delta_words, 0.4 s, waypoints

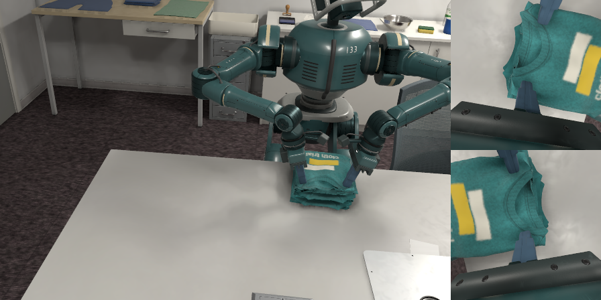R 256 763 1125, 30 95 -2, -6 0 -100, 0. L 388 762 1111, -29 96 1, 7 1 100, 0. Base. Camera 1559, 2 51 86, 100 -3 0

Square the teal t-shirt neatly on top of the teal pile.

R near 4 L down 1 near 4 B500500500
